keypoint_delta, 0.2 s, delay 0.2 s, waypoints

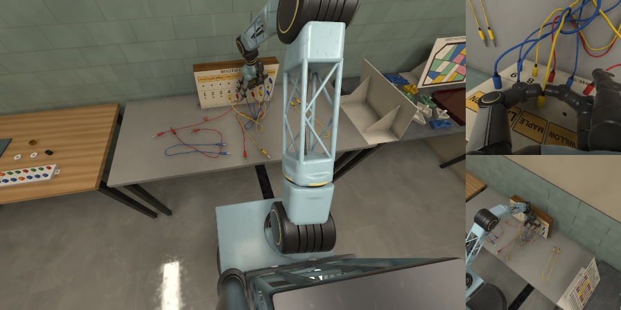R 134 623 870, 24 94 22, -91 30 -29, 1, tips 0 -15 156, 30 100 175, 0 9 159, -30 103 173. Base. Camera 781, 0 85 53, 100 0 0

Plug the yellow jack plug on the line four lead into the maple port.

R499500510494501499502499501t500512493i500498501m500478486r500498501 B500500500
